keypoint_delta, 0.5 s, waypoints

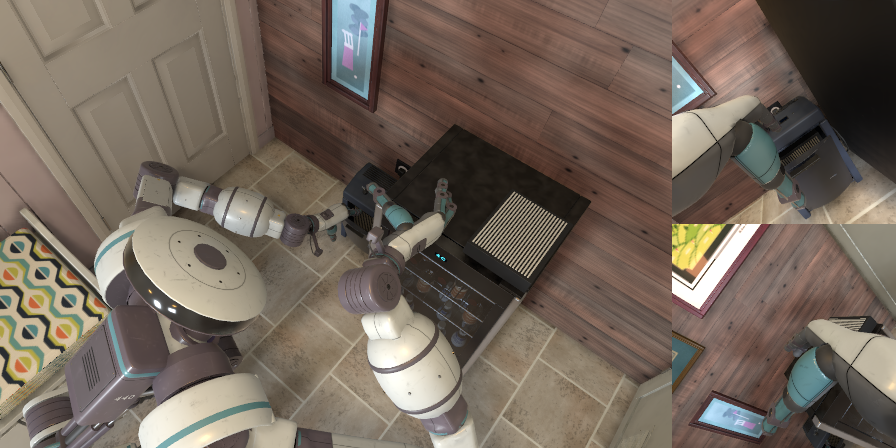R 157 796 608, -12 15 98, 99 10 11, 119, tips 21 -14 152, 30 130 154, 6 130 155. L 59 1487 979, 36 88 31, -67 48 -57, 79, tips 21 12 152, 22 -122 155, 8 -54 93. Camera 1815, 1 84 55, 100 -2 0

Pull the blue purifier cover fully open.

R501500500500500500500500501 L507581513495502496501497504t500502500i500493498m500500500
